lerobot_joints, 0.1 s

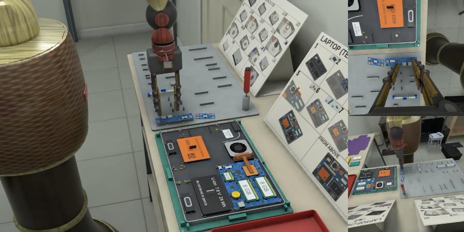R joints 4 16 55 98 -2 10 -97, 438 -27 914, 0 -1 -100, -100 -9 0, 42. Torso joints 411. Camera 384 -1005 1539, 6 82 -56, 99 -10 -5
{"j1.pos": 3.7, "j2.pos": 15.7, "j3.pos": 55.1, "j4.pos": 98.5, "j5.pos": -1.8, "j6.pos": 10.4, "j7.pos": -97.0, "grip.pos": 32, "t1.pos": 410.8}

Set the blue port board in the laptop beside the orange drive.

{"j1.pos": 3.7, "j2.pos": 16.0, "j3.pos": 55.3, "j4.pos": 98.3, "j5.pos": -1.9, "j6.pos": 10.0, "j7.pos": -97.0, "grip.pos": 32, "t1.pos": 410.8}
